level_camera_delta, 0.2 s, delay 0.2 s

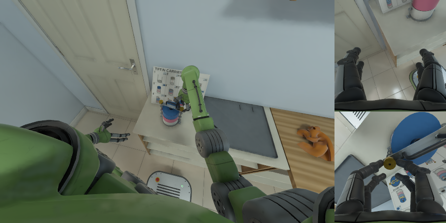R 107 582 430, 0 100 0, -62 0 78, 26, tips 18 -21 147, 18 21 147, -18 19 146, -18 -18 147. L -302 637 299, 39 68 62, 77 13 -62, 126, tips 18 74 147, 18 -74 147, -18 -74 147, -18 74 147. Base. Camera 771, 0 83 56, 100 0 0

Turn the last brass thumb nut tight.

R504500489500577500482t500506498i500492498m500492498r500508497 L500500500 B500500500
